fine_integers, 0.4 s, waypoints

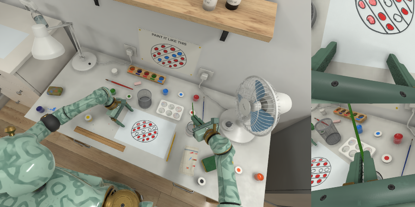R 550 -447 913, 72 52 -47, 59 -81 1, 5. L 536 -87 766, -11 -53 -84, -98 20 0, 96. Base. Camera 192 -323 1700, 45 9 -89, 22 -98 1
54984,-44706,91330,-23277,-7681,-14061,464,53590,-8704,76628,16720,-20555,4970,9598,0,0,0

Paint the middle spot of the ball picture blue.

59552,-39640,93592,-21775,-9052,-13845,43,53554,-8623,76074,16779,-20584,4884,9600,-10,-11,-4
